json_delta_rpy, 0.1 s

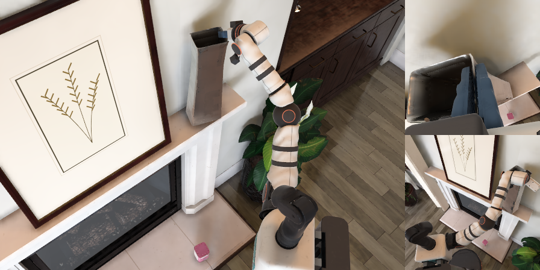R 335 -670 1546, 55 -57 -61, -81 -55 -21, 7. Camera 265 475 2574, 6 -56 -82, -99 -15 3

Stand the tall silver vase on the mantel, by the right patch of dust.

{"arm": {"position": {"x": 0.2, "y": -0.9, "z": -0.4}, "grip": 0.00}}
